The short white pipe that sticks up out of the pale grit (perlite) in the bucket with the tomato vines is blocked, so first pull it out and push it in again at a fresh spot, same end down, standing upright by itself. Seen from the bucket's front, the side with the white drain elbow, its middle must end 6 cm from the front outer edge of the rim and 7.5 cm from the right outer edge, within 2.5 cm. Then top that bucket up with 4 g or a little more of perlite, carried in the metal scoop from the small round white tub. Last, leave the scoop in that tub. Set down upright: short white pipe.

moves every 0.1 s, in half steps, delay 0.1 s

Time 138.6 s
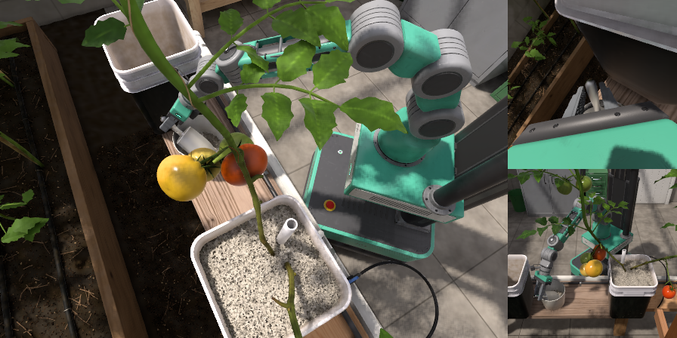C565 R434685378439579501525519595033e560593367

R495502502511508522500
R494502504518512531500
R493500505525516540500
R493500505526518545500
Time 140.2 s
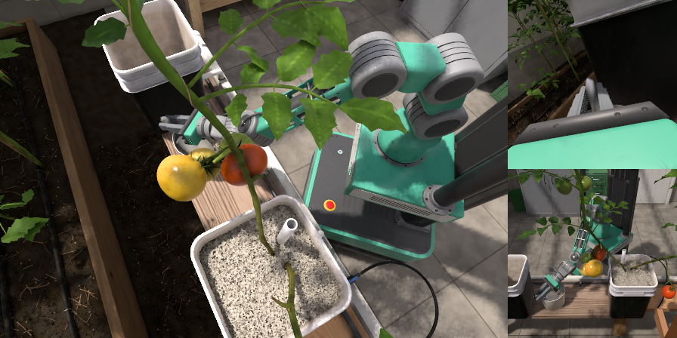C565 R432685379412536533538508592022e560599355

hold
hold
hold
hold
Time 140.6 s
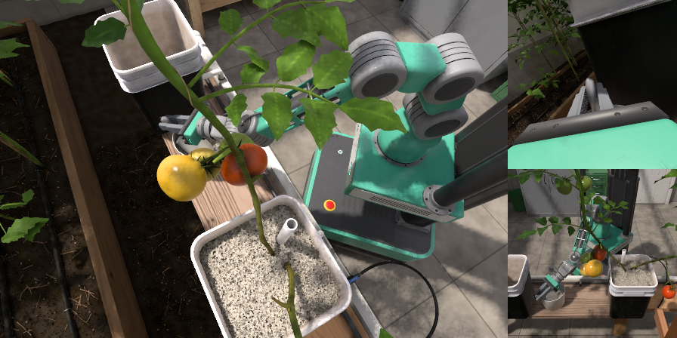C565 R432685379412536533538508592022e559599355

hold
hold
hold
hold
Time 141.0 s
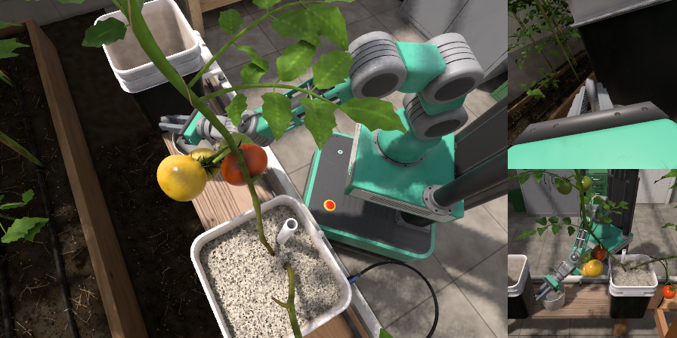C565 R432685379412536533538508592022e559599355

hold
hold
hold
hold
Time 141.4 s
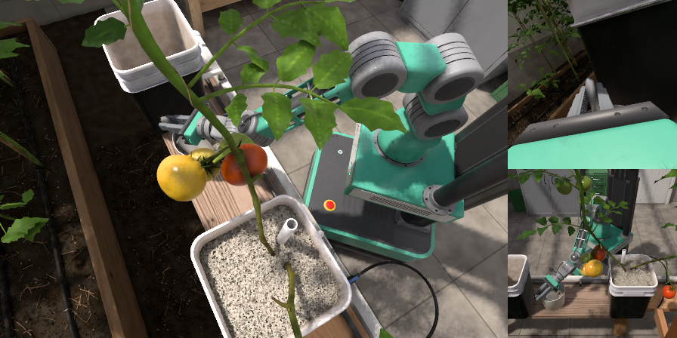C565 R432685379412536533538508592022e559599355

hold
hold
R500500500
hold
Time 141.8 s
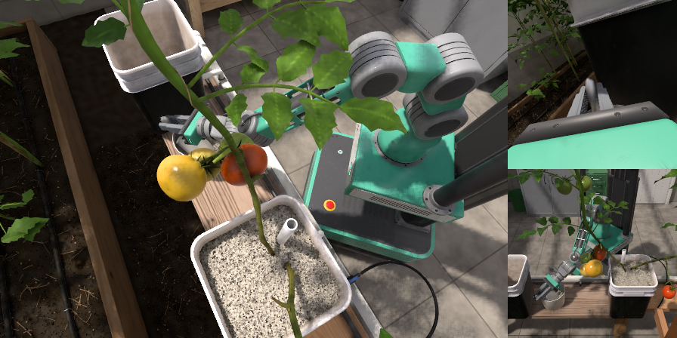C565 R432685379412536533538508592022e560599355

hold
hold
hold
hold
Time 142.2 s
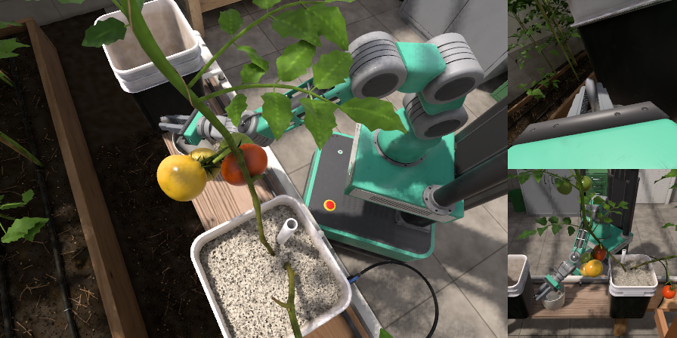C565 R432685379412536533538508592022e560599355

hold
hold
hold
hold
